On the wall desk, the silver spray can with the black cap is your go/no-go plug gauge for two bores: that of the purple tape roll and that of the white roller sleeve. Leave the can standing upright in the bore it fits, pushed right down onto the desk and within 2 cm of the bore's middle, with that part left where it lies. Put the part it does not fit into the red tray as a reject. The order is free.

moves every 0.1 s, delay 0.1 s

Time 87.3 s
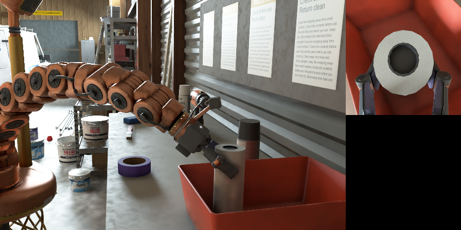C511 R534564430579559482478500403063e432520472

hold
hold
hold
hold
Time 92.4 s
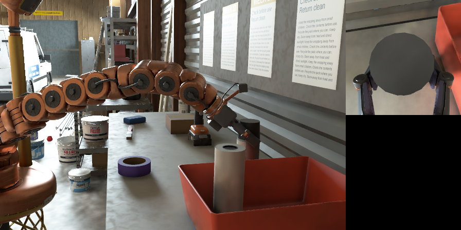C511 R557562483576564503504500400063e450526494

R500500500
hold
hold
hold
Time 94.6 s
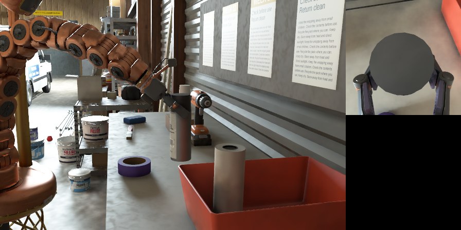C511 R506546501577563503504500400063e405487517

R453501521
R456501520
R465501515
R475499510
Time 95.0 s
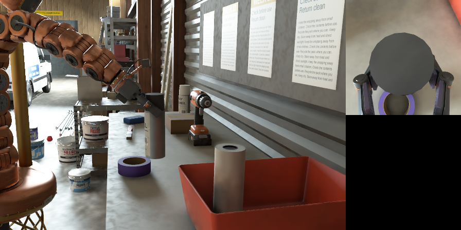C511 R487546509577564503504500400063e387482523

R487501506
hold
R500499501
hold
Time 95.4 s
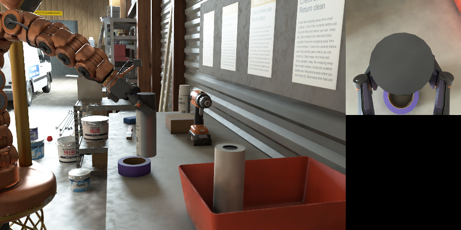C511 R482547511576565503504500400063e381481526

hold
R495500501
R489501503
R483502505
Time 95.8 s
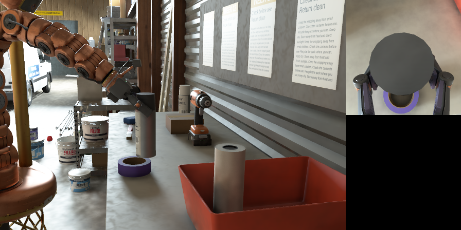C511 R480547512576564503504500400063e380481526

R480503507
R481504506
R485503505
R492505502
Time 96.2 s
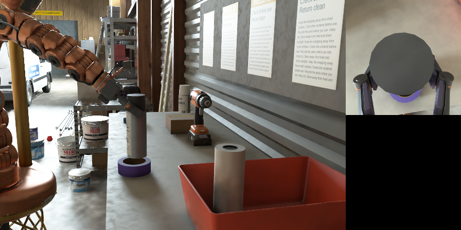C511 R473548514577564503504500400063e373481526

R496508501
R499512500
R499514500
R499516500
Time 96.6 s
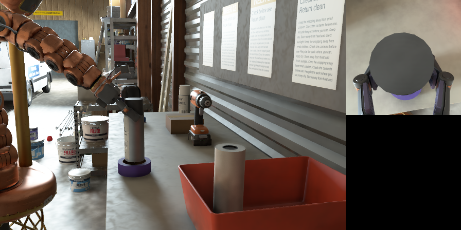C511 R472552515577564503504500400063e372482525

R499516500
R500514500
R500513500
R499510500
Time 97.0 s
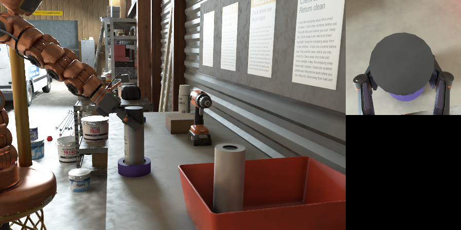C511 R472559515576565503504500400063e374484520

R499507500
R499504500
hold
hold
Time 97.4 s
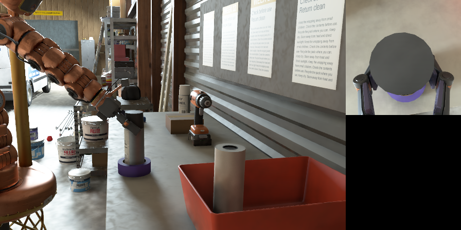C511 R472562515576564503504500400063e375486518

hold
R500499500
hold
hold
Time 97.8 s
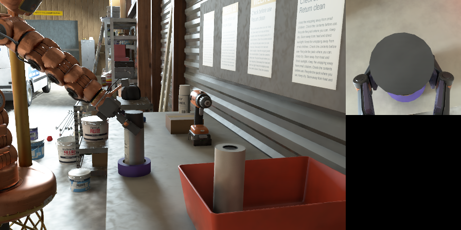C511 R472562515576565503504500400063e375486518

hold
R499500500500500500521
hold
hold
hold
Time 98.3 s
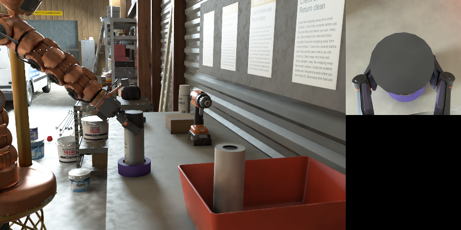C511 R471562515576565503504500400068e375486518

hold
hold
R500499500500500500512
R496493500
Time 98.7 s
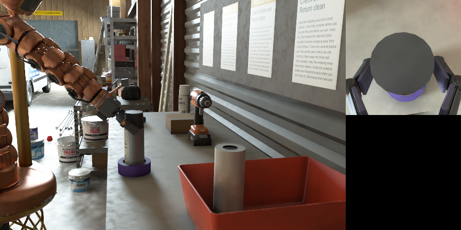C511 R471562515576565503504500400084e375486518

R492485500
R487474499
R484466498
R479461498
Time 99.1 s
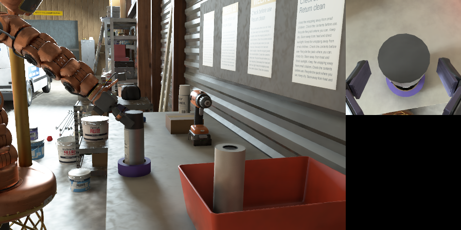C511 R469558515576564503504500400096e370483523

R475459498
R474464498
R475471498
R479480498
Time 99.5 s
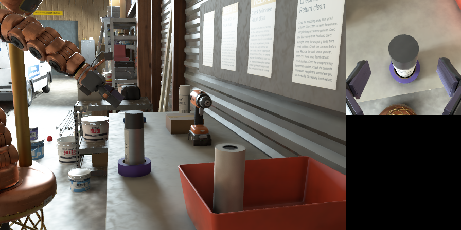C511 R458540514577564503504500400096e357478533

R486487498
R494493499
hold
R500500500
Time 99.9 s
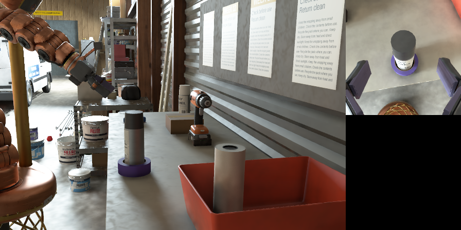C511 R452534514576564503504500400096e351477537

hold
hold
hold
hold
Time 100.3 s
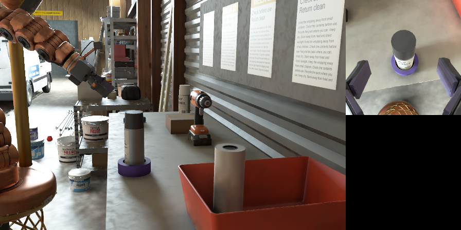C511 R452534514576565503504500400096e351477537

hold
hold
hold
hold
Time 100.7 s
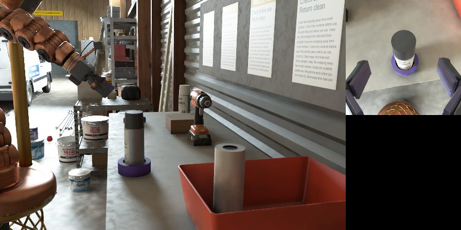C511 R452534514576565503504500400096e351477537

hold
hold
hold
hold
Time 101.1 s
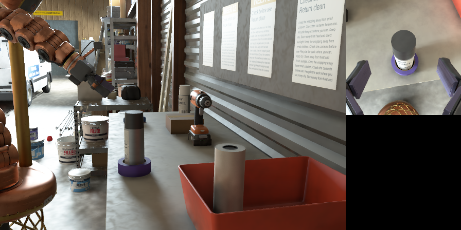C511 R452534514576565503504500400096e351477537

done
